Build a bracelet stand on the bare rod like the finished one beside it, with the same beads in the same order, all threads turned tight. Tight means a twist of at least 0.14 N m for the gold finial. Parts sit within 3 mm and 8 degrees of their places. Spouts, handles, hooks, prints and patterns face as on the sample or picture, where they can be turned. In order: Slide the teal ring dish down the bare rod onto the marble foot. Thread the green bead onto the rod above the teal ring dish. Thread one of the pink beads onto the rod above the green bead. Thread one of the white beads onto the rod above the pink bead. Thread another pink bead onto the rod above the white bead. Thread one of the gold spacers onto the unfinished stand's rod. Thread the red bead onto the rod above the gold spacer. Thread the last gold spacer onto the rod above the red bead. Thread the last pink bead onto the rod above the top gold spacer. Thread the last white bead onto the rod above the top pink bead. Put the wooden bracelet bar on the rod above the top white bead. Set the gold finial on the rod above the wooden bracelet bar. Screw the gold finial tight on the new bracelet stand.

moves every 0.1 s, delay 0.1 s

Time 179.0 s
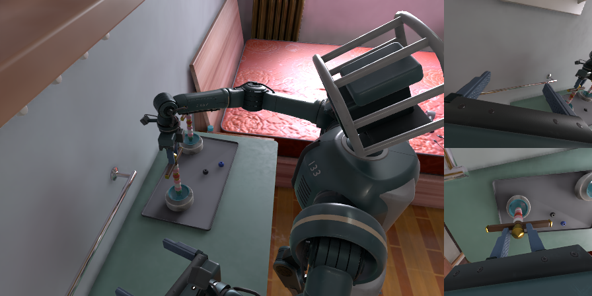C543 R456689441500600500514500599035e525647468 L460635315415513551552516584110e531698273

R500492500
R502481500
R513473500
R527471500e512483521
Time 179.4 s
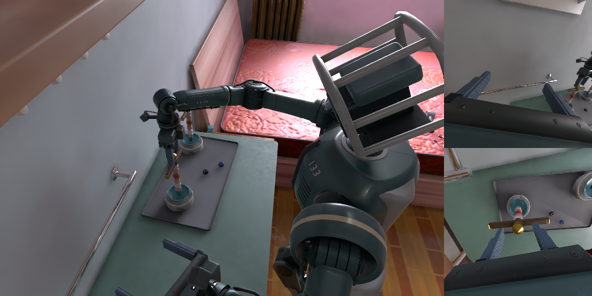C543 R456684441499600500514500599060e525645468 L460635315415513551552516584110e531698273

R540476500e520479531
R547485499e524485533
R542492499500500499500e521490526
R530495499e517488518
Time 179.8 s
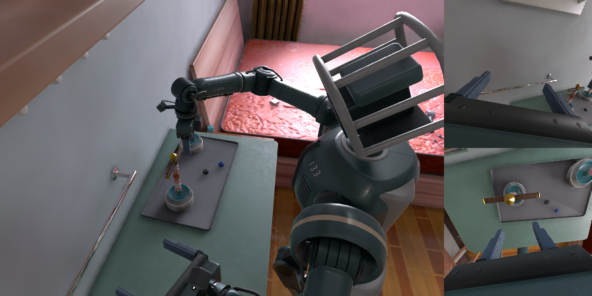C543 R473676440499600500514500599060e533639480 L460635315415513551552516584110e531699273

R516498499e508491508
Re502497502
hold
hold
